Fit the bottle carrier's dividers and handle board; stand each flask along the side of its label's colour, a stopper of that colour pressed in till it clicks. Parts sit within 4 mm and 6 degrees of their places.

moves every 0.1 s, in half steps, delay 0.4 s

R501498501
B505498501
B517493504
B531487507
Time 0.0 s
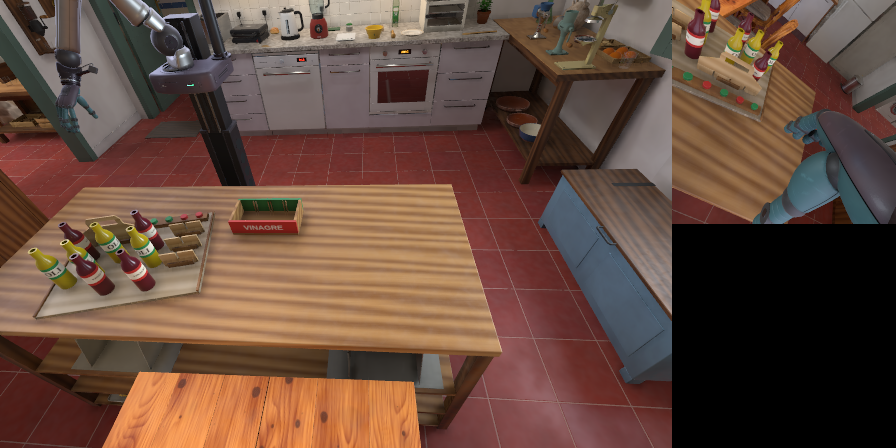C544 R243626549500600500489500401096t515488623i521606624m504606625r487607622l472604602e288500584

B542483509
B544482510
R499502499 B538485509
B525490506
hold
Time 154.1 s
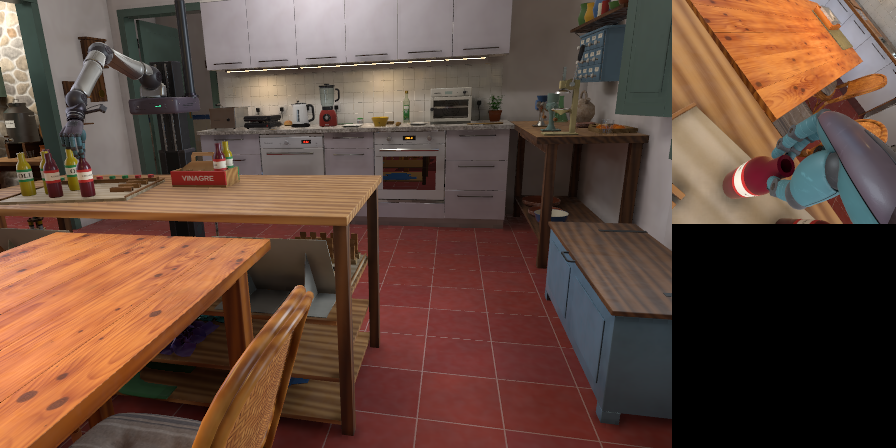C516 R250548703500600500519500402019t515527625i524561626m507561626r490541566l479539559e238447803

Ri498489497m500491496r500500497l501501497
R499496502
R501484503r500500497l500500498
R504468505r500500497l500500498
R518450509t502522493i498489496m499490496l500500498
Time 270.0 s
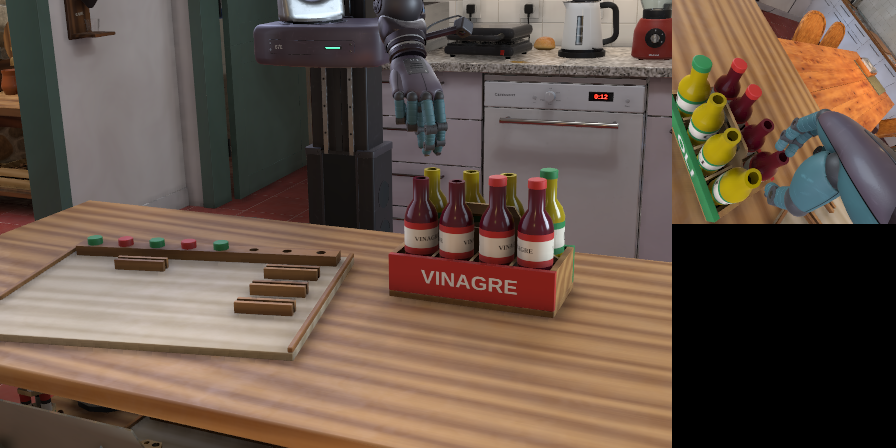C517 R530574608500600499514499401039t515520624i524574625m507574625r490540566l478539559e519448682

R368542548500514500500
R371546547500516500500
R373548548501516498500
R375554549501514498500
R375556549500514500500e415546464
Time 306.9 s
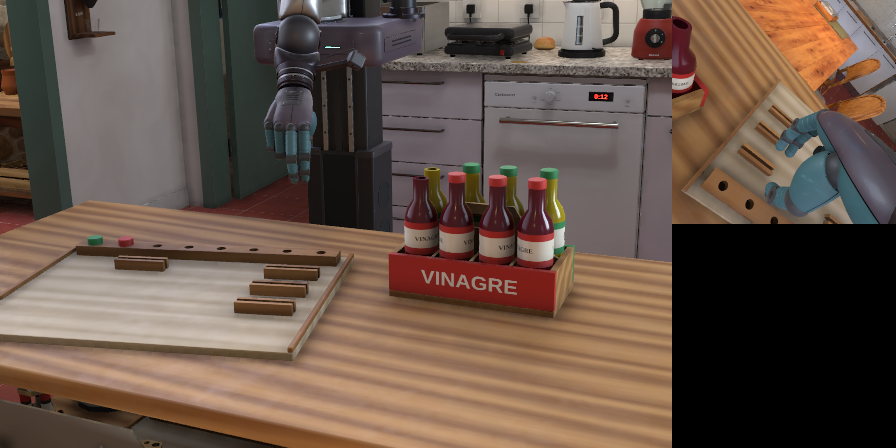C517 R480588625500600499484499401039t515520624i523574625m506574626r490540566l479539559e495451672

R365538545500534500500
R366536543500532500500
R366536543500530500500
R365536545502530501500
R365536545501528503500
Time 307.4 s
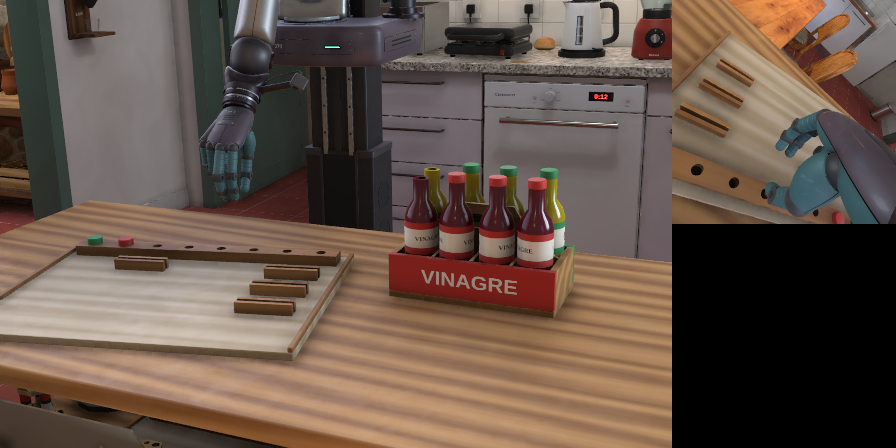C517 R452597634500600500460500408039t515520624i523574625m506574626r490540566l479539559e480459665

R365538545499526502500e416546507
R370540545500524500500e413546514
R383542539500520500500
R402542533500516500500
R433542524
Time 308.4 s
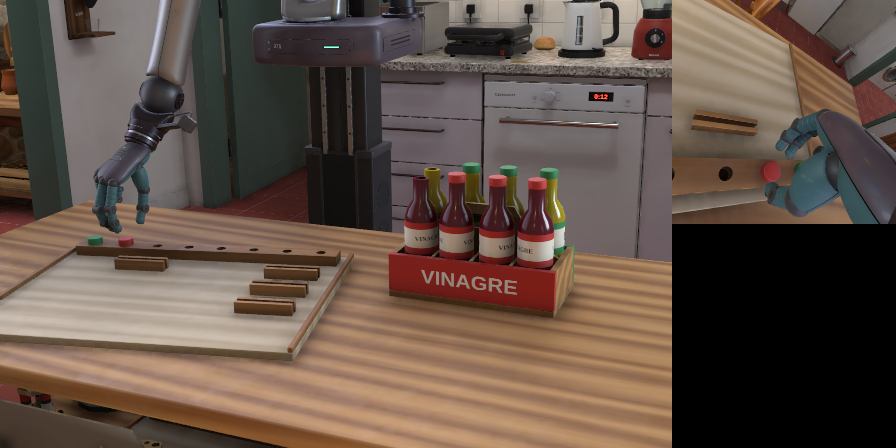C517 R403614649500600500432501427039t515520624i523574625m506574626r490540566l479539559e445477668

R502510501499502502500
R502520501t500504501i501495500m500494500
R502524501
R502520501i500495500m500494500
R502512501t500505500i500494500m500494500
Rt500506500i500495500m500494500
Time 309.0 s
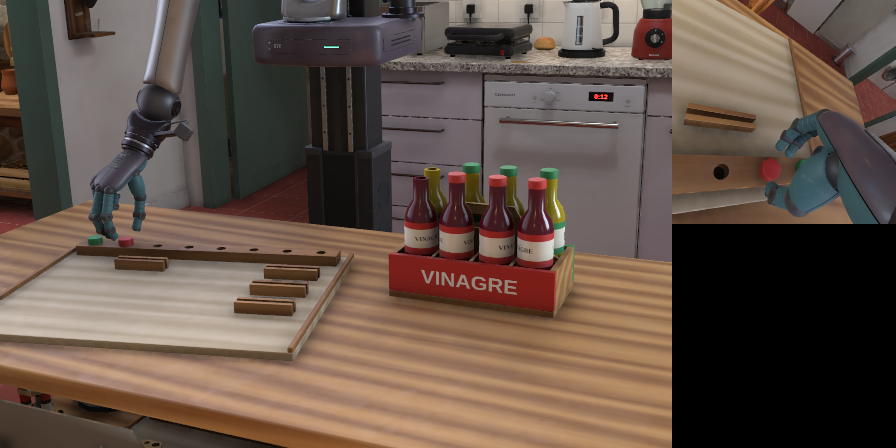C517 R402616650500600500432500427039t515520624i523574625m506574626r490540566l479539559e443481668

Ri500494500m500494500
Rt500506500i500494500m500494500
Rt500501500i500494500m500499500
Rt500507498i499498499m500497499
Rt501516495i499495498m500494497r500500498l500501499
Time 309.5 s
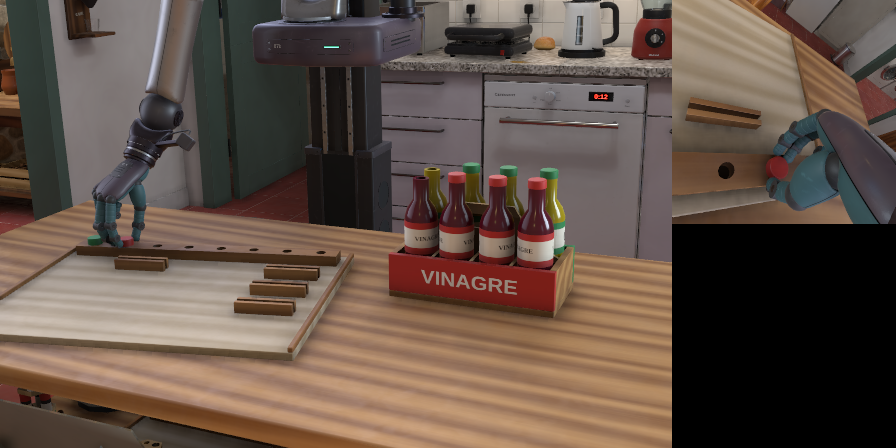C517 R402620649499600500431500427023t515526625i524566626m506565626r490540566l479539559e443485666

R500502504t503524492i498491496m499490495r500500497l501501497
Rt503525491i498489496m499489495
R499498502t503525491i498487495r500500497l501501497
R499484502i498487496r500500497
R502466501l500500498
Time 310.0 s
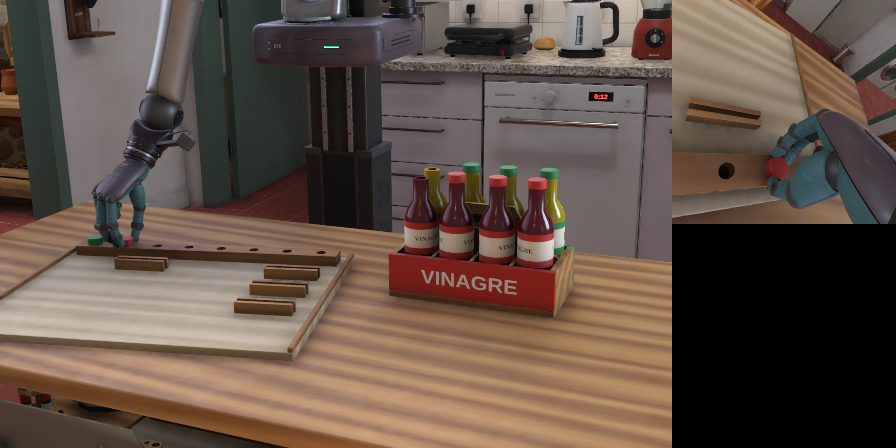C517 R402620649499600500431500427020t515528625i524563626m506562626r490540566l478539559e443485666

R515444495t502524492m500488495r500500497l500500498
R532428489500498500500
R561424476500492500500t502523492r500501497l500501498
R586426464500486500500
R609436456500480500500
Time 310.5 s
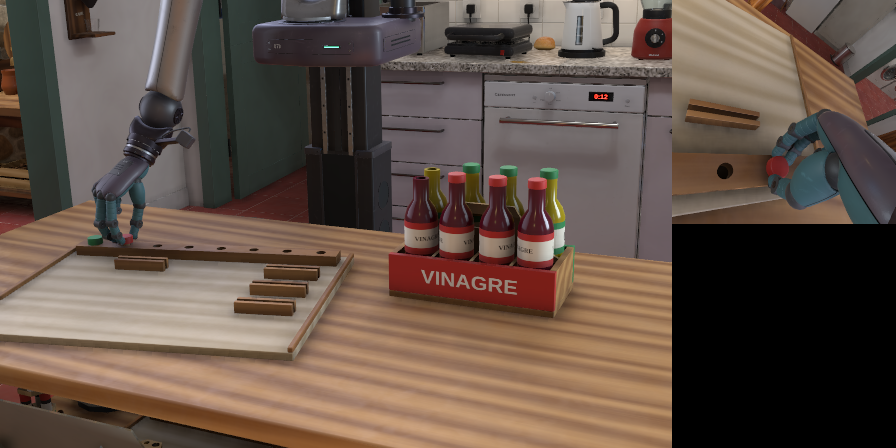C517 R402618650499600500431500427017t515530624i525562625m505562625r490540561l479540555e443483666

R619444451500476500500r500501498l500501499
R624450449500474500500e592450494
R627452448498472499500e592454499
R627452448498472499500r500501499l500500499
R626452450500470500500
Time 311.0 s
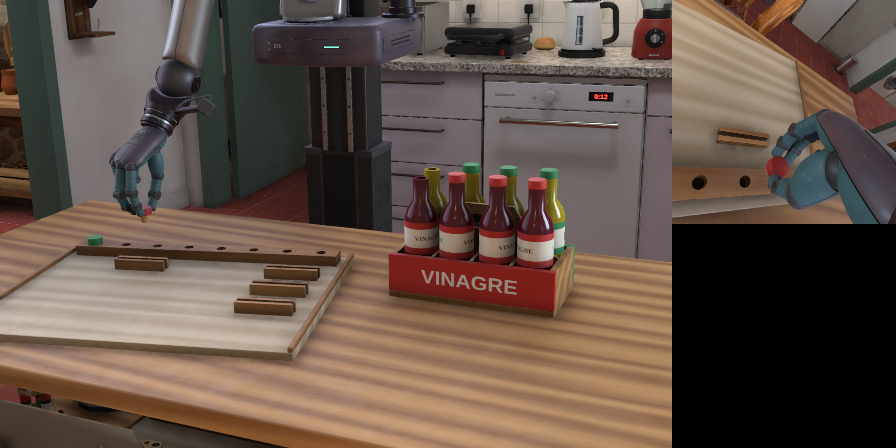C517 R415604644499600500436499423017t515530624i525562625m506562625r490541558l478541552e455468667

R625452451500468500500
R627452452501468498500
R625452451499468497500
R625450451498468499500
R625450453498466499500
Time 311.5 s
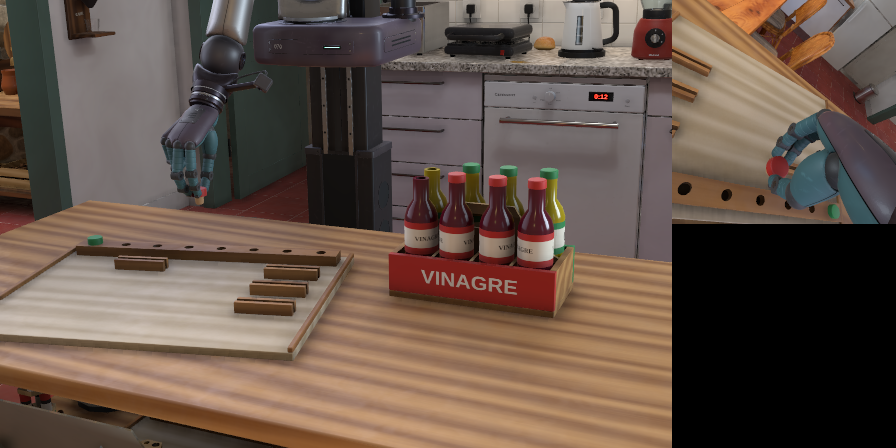C517 R441594633499600499453499412017t515530624i525562625m506562625r490542556l478542551e474458667

R625450453500466500500
R625452451500466500500
R625454451500468500500
R627456452498468499500
R628458450498468499500
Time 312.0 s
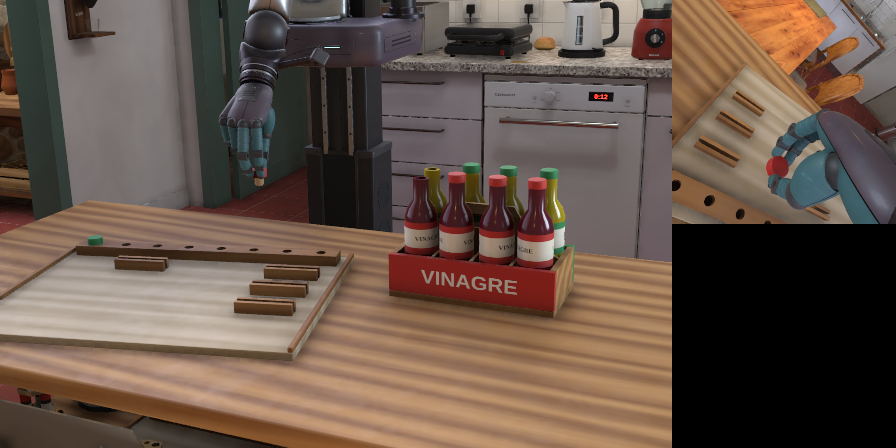C517 R468584622499600499474499403017t515530624i525562625m506562625r490542556l478542551e488449673

R630464451498470499500
R630472451500472500500
R630482451500474500500
R625492451500476500500
R611506457499480497500
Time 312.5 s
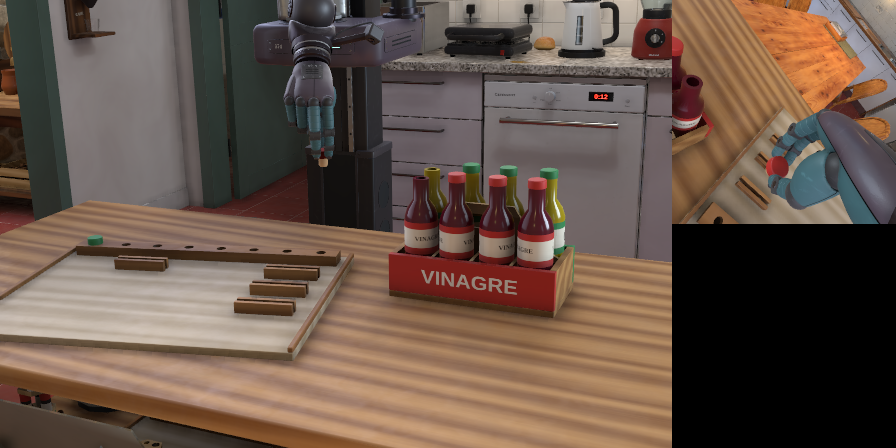C517 R494574611499600499498499400017t515530624i525562625m506562625r490542556l478542551e498444679

R591516464499484497500
R560526478
R534528489
R514520497
hold
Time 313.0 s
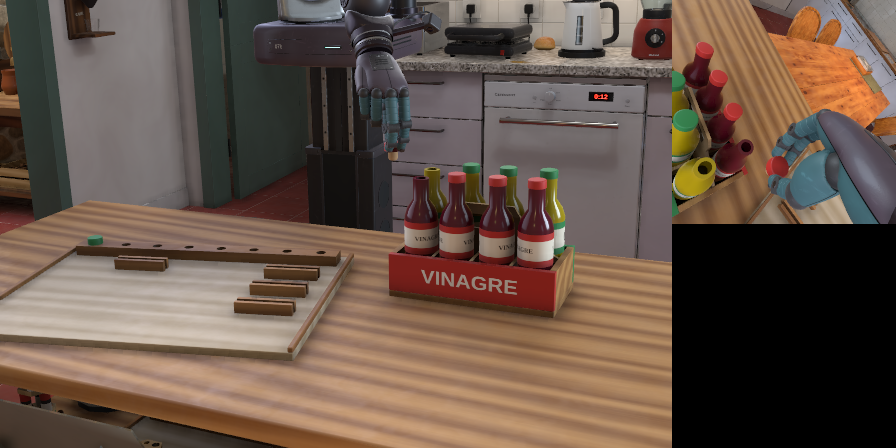C517 R521571600499600499517499401017t515530624i525562625m506562625r490542556l478542551e506447677

hold
R499500504
hold
hold
hold
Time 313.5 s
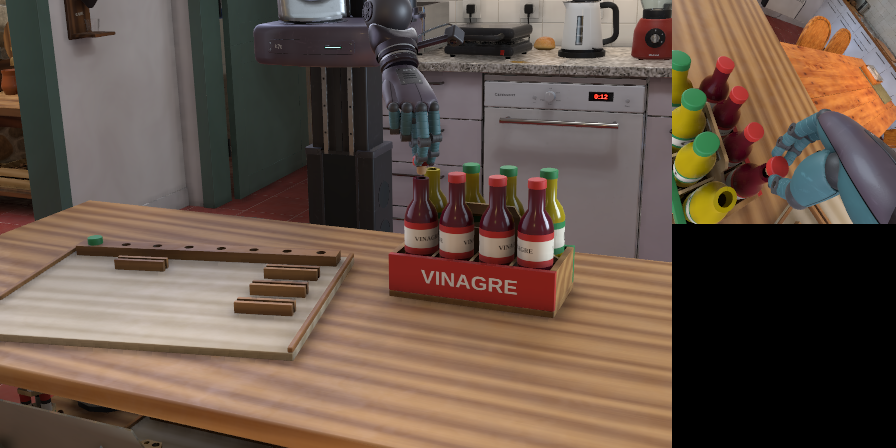C517 R529576597500600498521498402017t515530624i525562625m506562625r490542556l478542551e510452674

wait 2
R499498504
hold
R499498504499500502500
Rt503523493m500487494r499501500
hold
R497498503
hold
R495500502
hold
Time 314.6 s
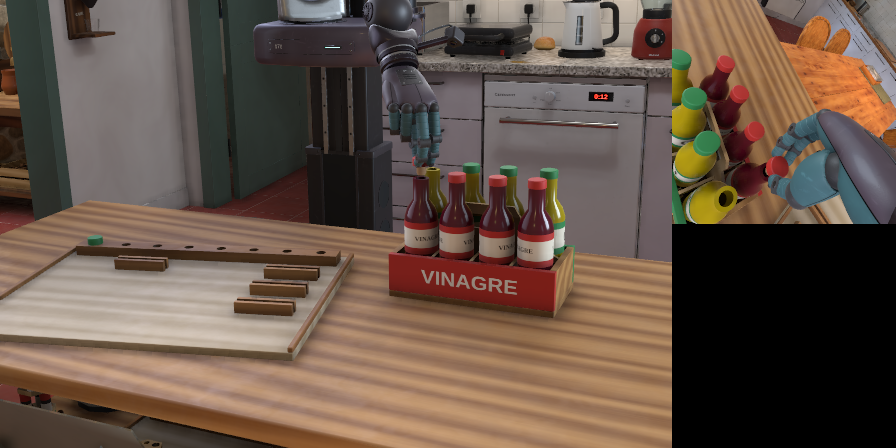C517 R529576597500600498521498402017t515530624i525562625m506562625r490542556l478542551e511452674

R497502503
R499502502
R499504502
R499506502
R499510504
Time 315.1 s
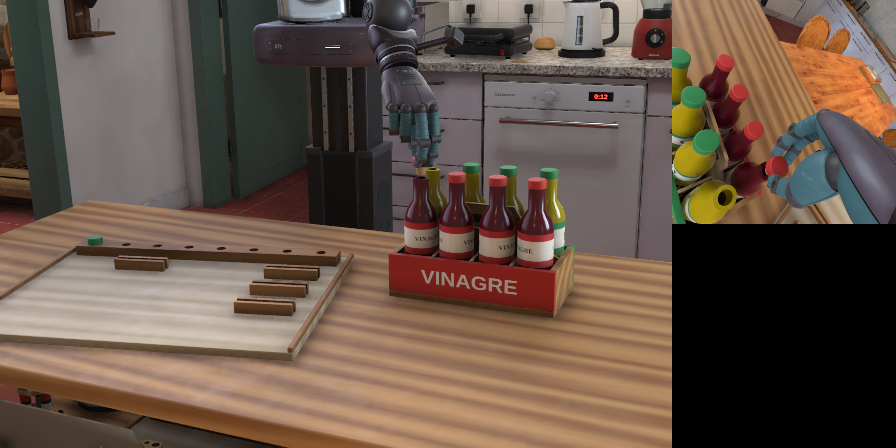C517 R529577597500600498521498402017t515529625i525562625m506562625r489543556l478542551e511452674

R499510504
R499512504
R499512502
R499512502
R499512504
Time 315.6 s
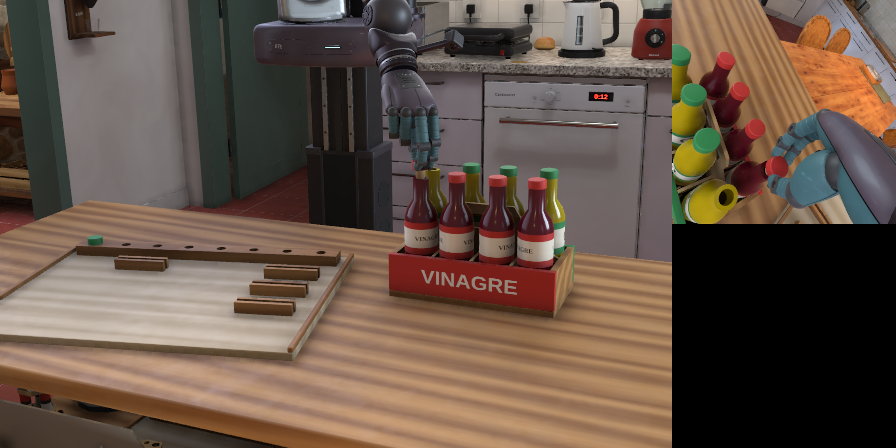C517 R529578597500600498521498402017t515529625i525562625m506562625r489543556l478542551e511453673

R499512504
R498512506
R497516507
R497520507
R497524507
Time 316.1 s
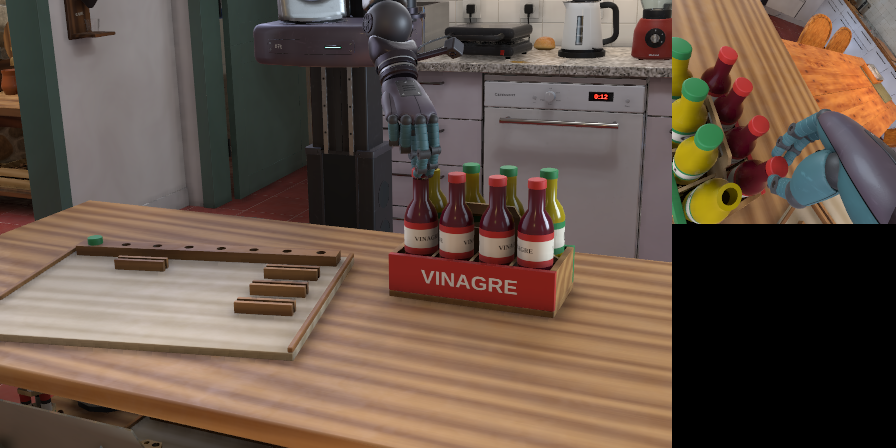C517 R529581597500600498521498402017t515529625i525562625m506562625r489543556l478542551e512455672

R496528509
R496532509t502524491m499489495
R500500500500500500500
R499498502502500501500
hold
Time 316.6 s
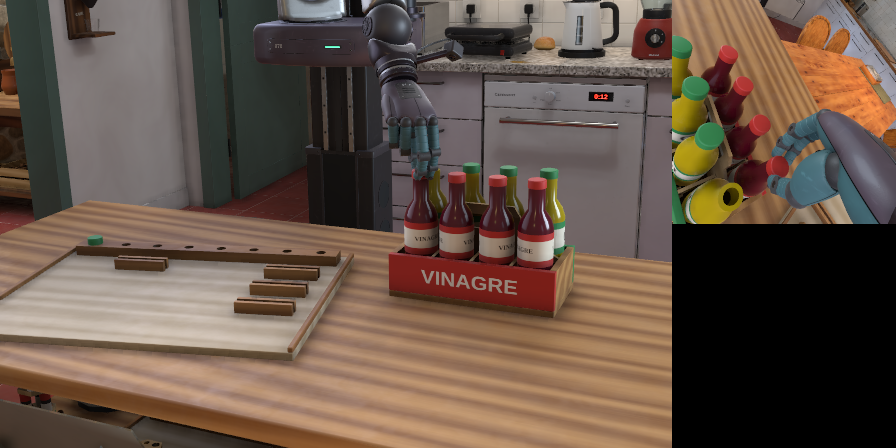C517 R529582597500600497521497402017t515529625i525562625m506561625r489543556l478542551e513456671

R497500503
hold
hold
R498500506t502522493i497489497m500489496
Rt501511497i499495498m500495498
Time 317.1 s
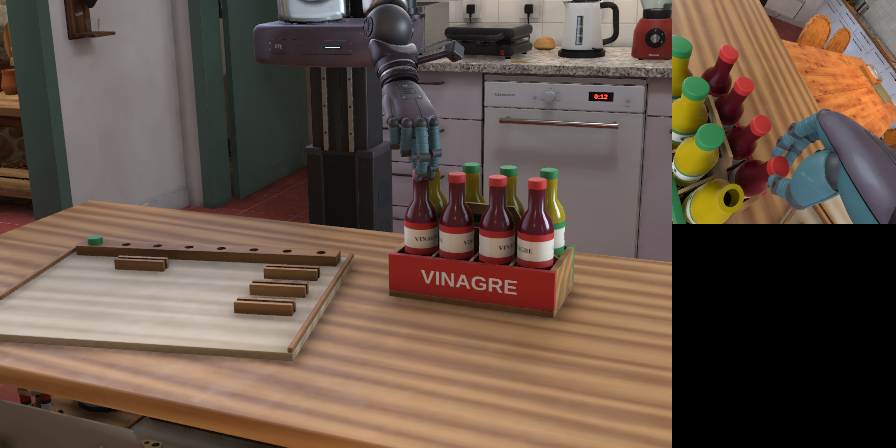C517 R529582597500600498521498402017t515529624i525562625m505561625r489543556l478542551e513456671

R498498506t500499500i501500500m500500499
Rt500498500i500502500m500502500
Rt500496500i500504500m500504500
Rt500493500i500509500m500508500r500499502l501499502
R499496504t500497500i499504500m500504500r500497503l501499504
R497482503t500495500i499508500m500507500r501497504l500499503
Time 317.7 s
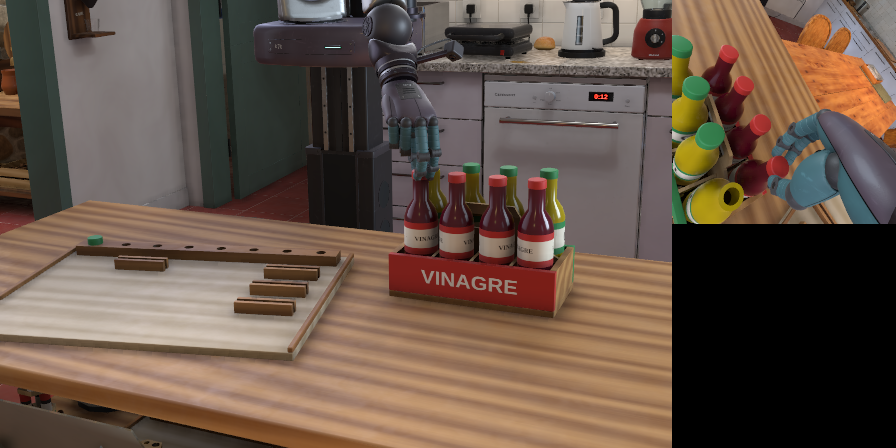C517 R529582597500600498521498402020t515528624i525563626m505563625r489543556l478542551e512456671

R494466504i499504500m501505500r500499506l500499505
R479458511500502500500r500500505
R460460521500504500500r500500504l500500503
R430470533500510500500l501500502
R405484543501514498500r500500502
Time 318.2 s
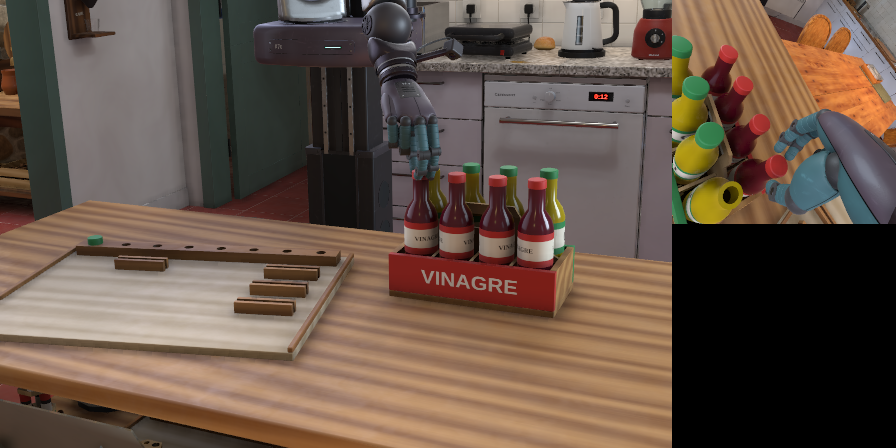C517 R528581597500600498521498402034t515522624i524572626m506571625r490540560l478540554e512455672

R385500550503520499500
R376510556503524499500l500500501
R373518559500526500500l500499501
R370522560500528500500
R368524559500530500500
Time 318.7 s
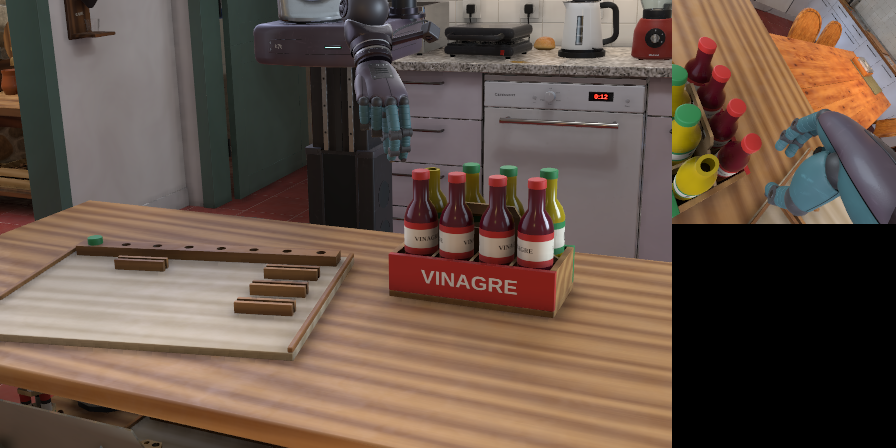C517 R516574602500600498515498401039t515520624i524574626m506574625r490540565l479540558e506448676

R368526559500530500500
R370528560502532501500
R370530560502532501500
R371532558500532500500
R372536556500532500500e443528476
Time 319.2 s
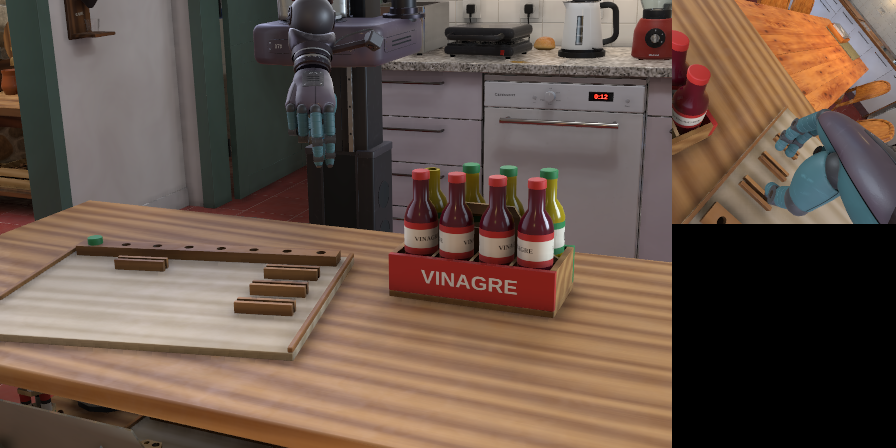C517 R489579614500600498495498400039t515520624i524574626m506574625r490540566l479539559e495446676

R372542554500532500500e442534473
R373546552500532500500
R372546550500532500500
R370544549500532500500
R371542552502532501500
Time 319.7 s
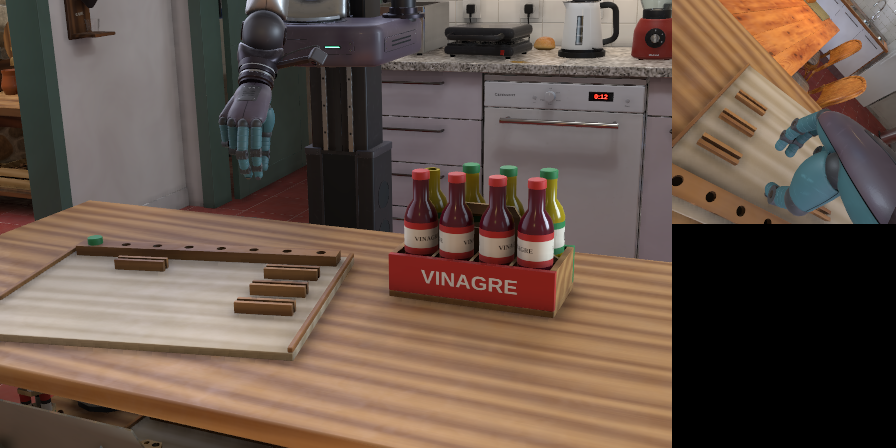C517 R462586625500600499472499404039t515520624i524574626m506574625r490540566l479539559e483449673

R371540552500532500500
R371538552500530500500
R369538551500530500500
R369538551500528500500
R371540552500528500500
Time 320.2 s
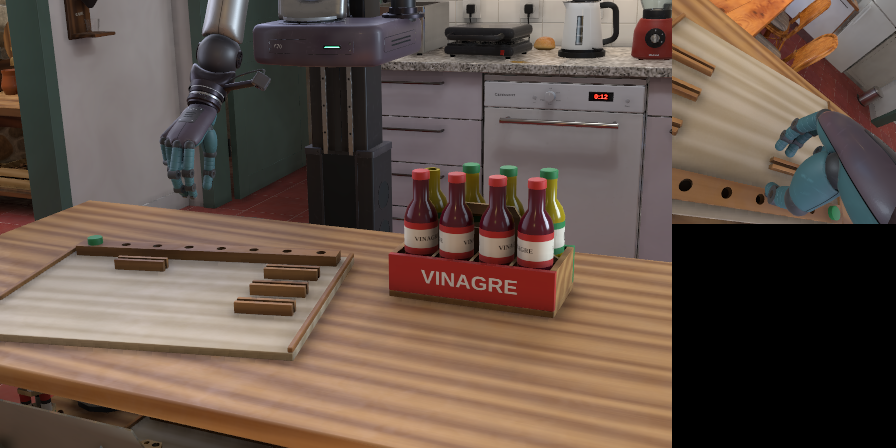C517 R435595635500600500451500413039t515520624i524574626m506574625r490540566l479539559e468458669

R374542550500526500500e420550519
R376544549502524501500
R389546545502518501500
R407546537500514500500
R437544525
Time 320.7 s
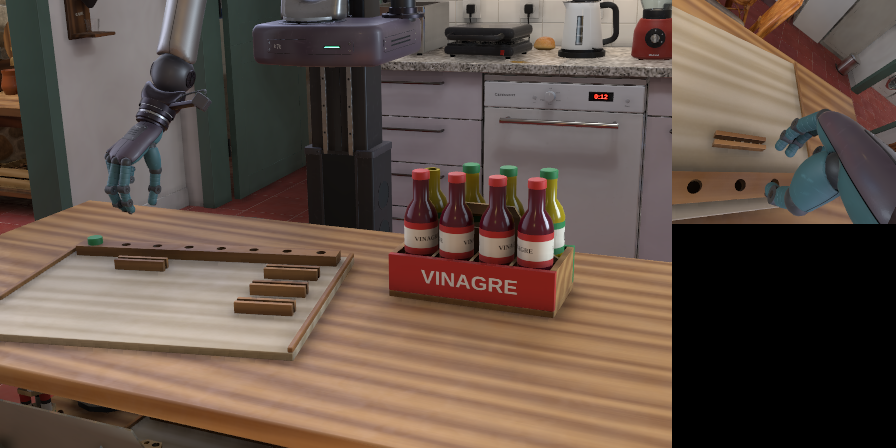C517 R408604645501600500434500425039t515520624i524574626m506574625r490540566l479539559e449467671

R464540516
R486526508
R497514503
hold
R501500503
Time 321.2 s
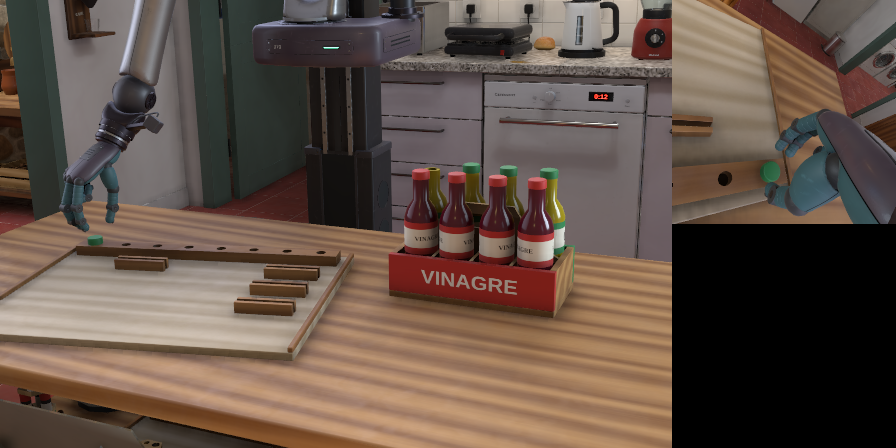C517 R388614653501600500426501433039t515520624i524574626m506574625r490540566l479539559e434477676

hold
hold
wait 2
R503498499
hold
hold
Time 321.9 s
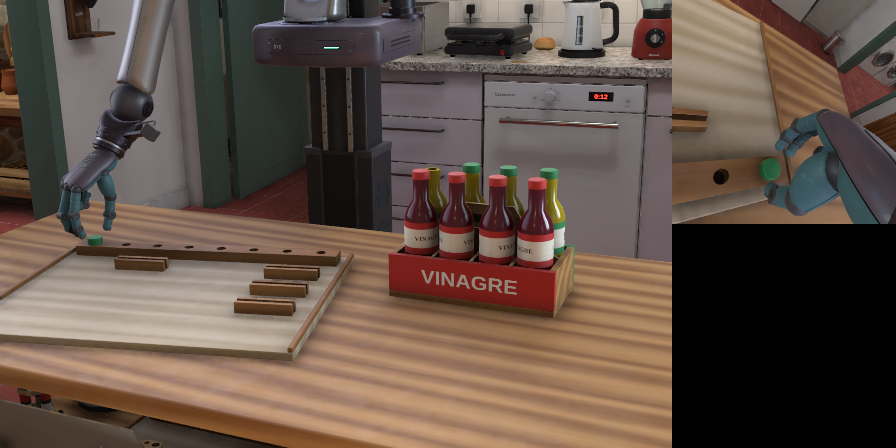C517 R387616654501600500426500433039t515520624i524574626m506574625r490540566l479539559e432481676

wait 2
R501510503499502502500
R503520503t500505500i500494500m500496500
R504524501
R502520501i500494500m500496500
R502512501t500504500i500494500m500496500
Rt500504500i500494500m500496500
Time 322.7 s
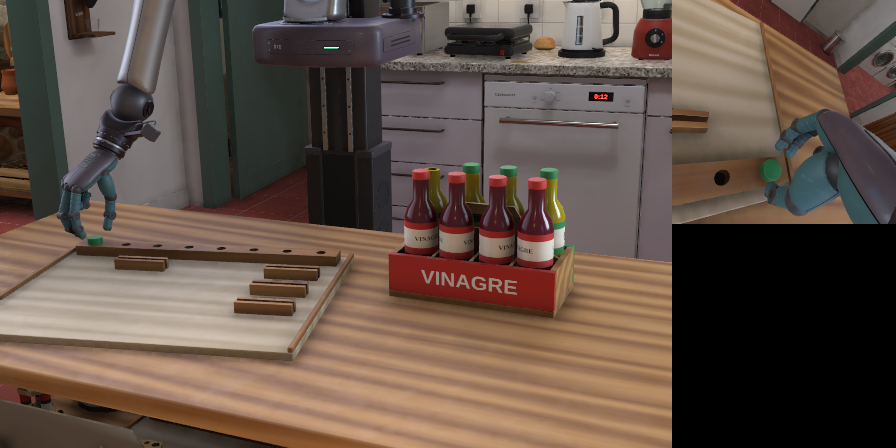C517 R387616653500600500425500433039t515520624i524574626m506574625r490540566l479539559e433481676

Rt500504500i500494499m500496500
Rt500499500i500498499m500496500
Rm500496501
Rm500496501
R501500503i499500500m500495500
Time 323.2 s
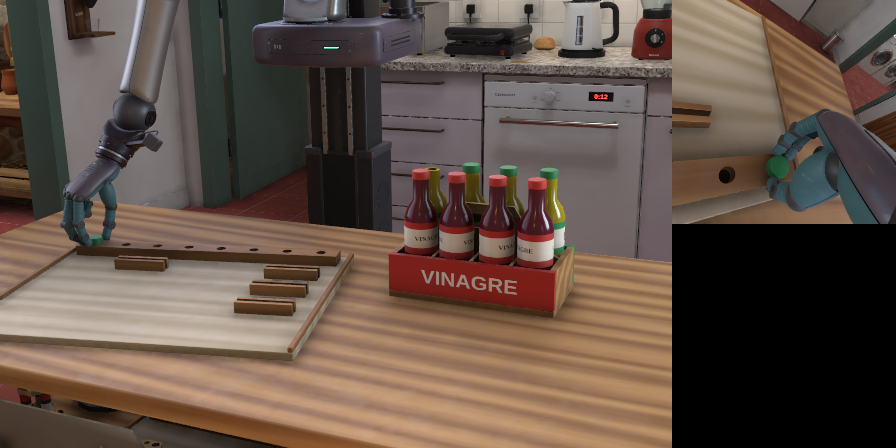C517 R387620653500600500425500434025t515526624i524565626m506568625r490540566l479539559e433485674

Rm500494500
Rt500502499m500499499
R501498503t501512497i500496499m500497498r500500499l500500499
R501486503t502520495i499492498m499494497r500500497l501500497
R502468501t502525493i499490497m499490496
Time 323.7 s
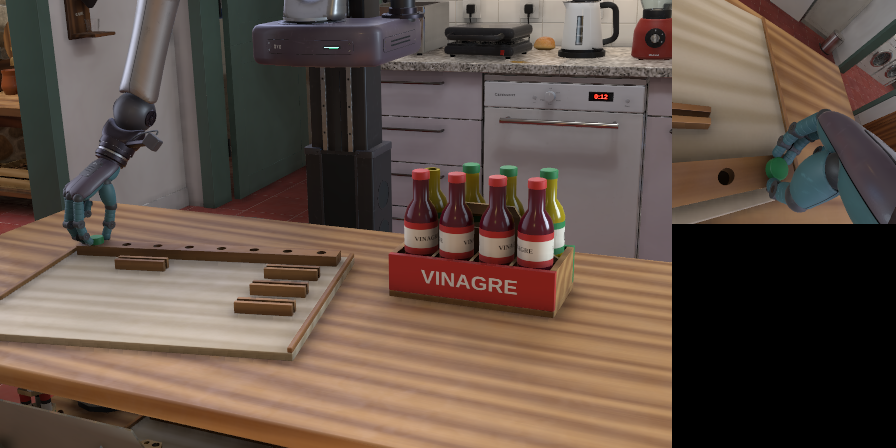C517 R387620653500600500425500434023t515525624i524563625m506562626r490540566l479539559e433485674

R514446497t501518495i499492497r500500497l501501497
R530430494500498500500i499490497m500489495r500500497l501501497
R558424483500492500500t501518495
R581426477500486500500t501519494r500500497l500500498
R606436470500478500500m499489495r500501497l500500498
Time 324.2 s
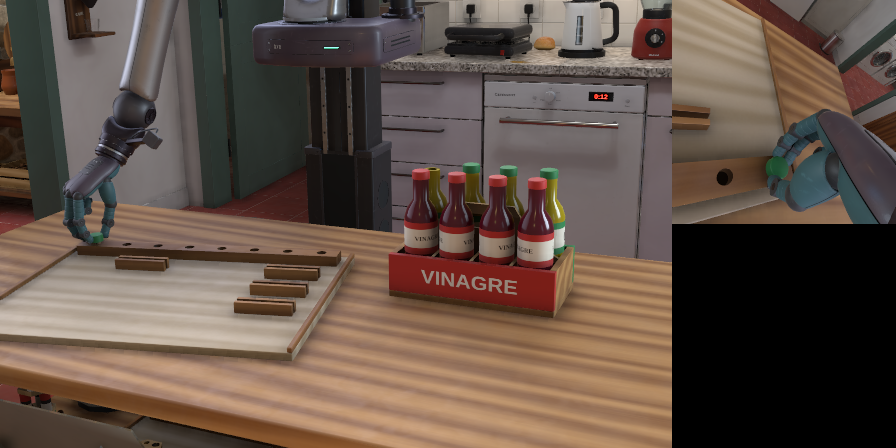C517 R387618653500600500425500434018t516529624i524563625m506561625r490540563l479539557e433483674

R617444468500474500500t501521493i498490497m499488495l500500498e580442481
R624452466500472500500r500501498l500501498e582450482
R627458465500470500500r500501498
R627460465500468500500i498490496
R629462466500466500500
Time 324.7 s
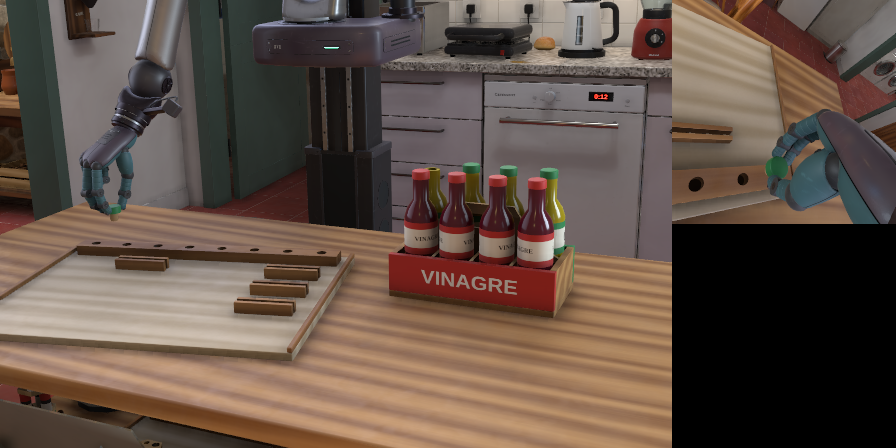C517 R400604650500600500430499429018t515528624i524562625m507561625r490540559l479540554e443469674

R629462466500464500500r499501499l500501499
R629464466500464500500
R627464465498464499500
R627464465499462497500
R629464466501462498500
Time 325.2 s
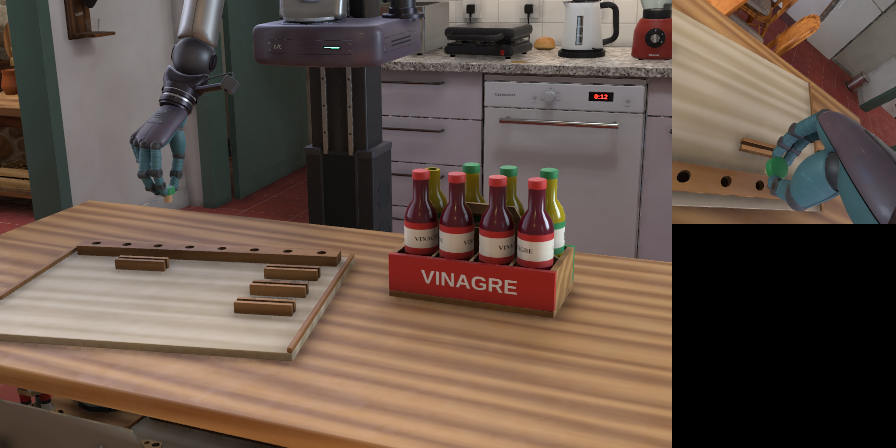C517 R426595642499600500447499415018t515528624i524562625m506561625r490541557l479541552e460459671

R629462466500460500500
R628462467500460500500
R628460467498462499500
R626460467498462499500
R626460467498462499500
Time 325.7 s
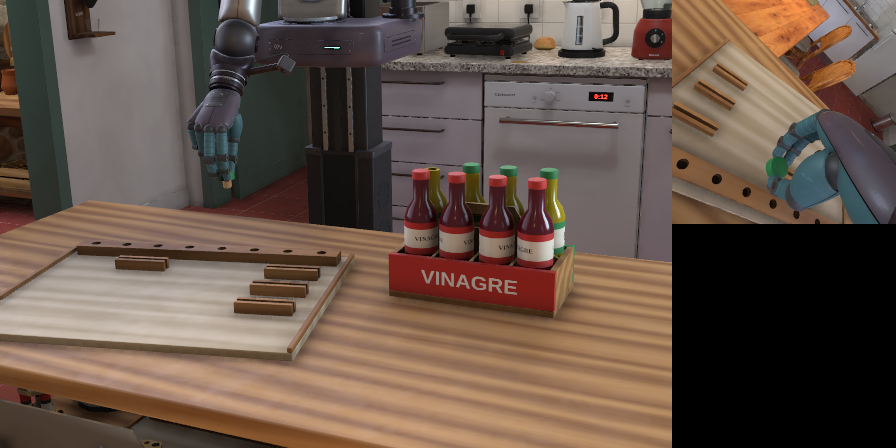C517 R453588634499600499471499404018t515528624i524562625m506561625r490542556l478542551e474451673

R626462467500462500500e545478523
R627462469501464498500e542480520
R630464468501464498500e539484517
R628466467498466499500e532490512
R628472467498468499500e530498505
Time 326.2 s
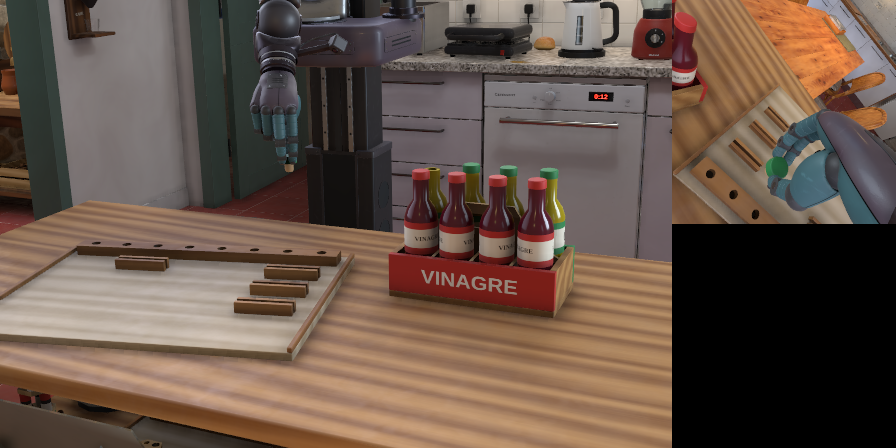C517 R480580626499600499499499400018t515528624i524562625m506561625r490542556l478542551e485444678

R629478466498468499500
R629486466500470500500
R624496468500474500500
R607506472500480500500
R585516479499484497500
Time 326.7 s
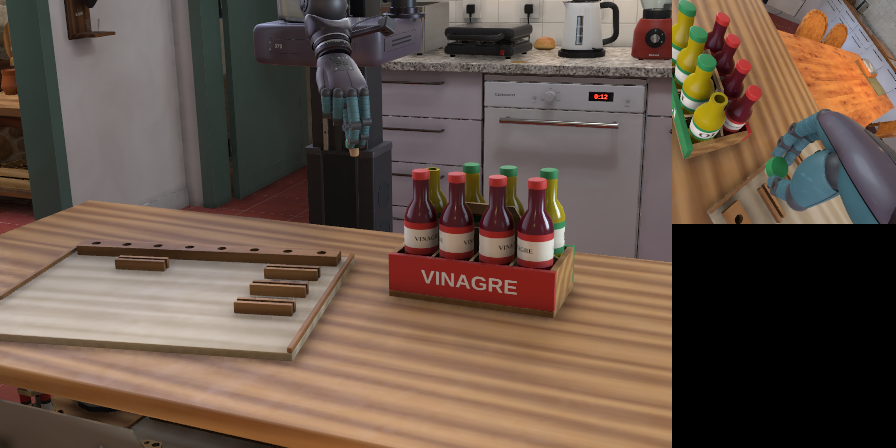C517 R507573619500600499525499403018t515528624i524562625m506561625r490542556l478542551e493441682

R556524487
R530526494
R511520498
hold
hold
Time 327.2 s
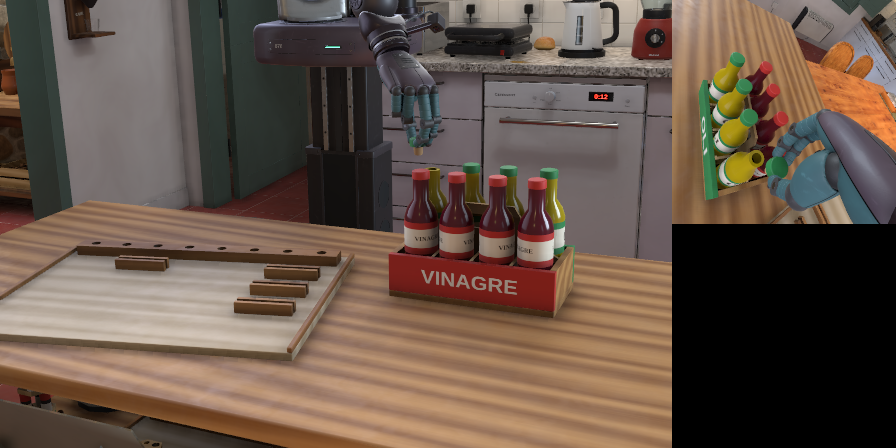C517 R531573612500600499541499409018t515528624i524562625m506561625r490542556l478542551e501445678

hold
hold
hold
hold
R499498504
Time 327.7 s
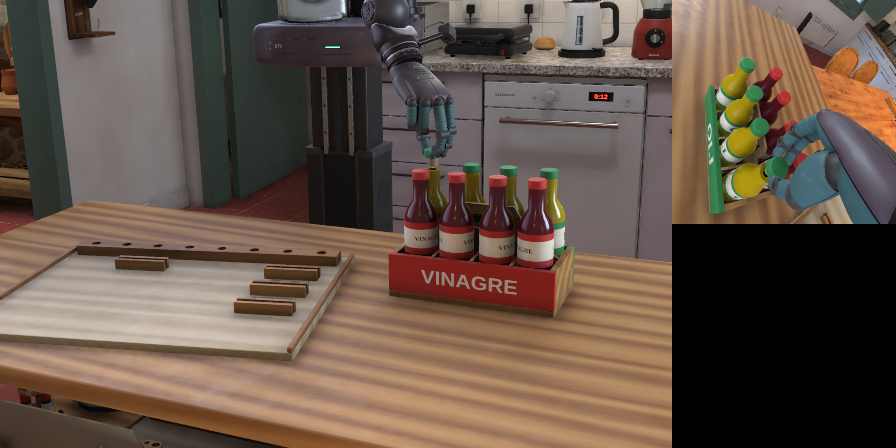C517 R535577611501600498543498410018t515528624i524562625m506561625r490542556l478542551e503448675

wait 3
R497500503
hold
R497502503
R497504501
R497504501
R499506502
R499508502
R499510502
R499512504
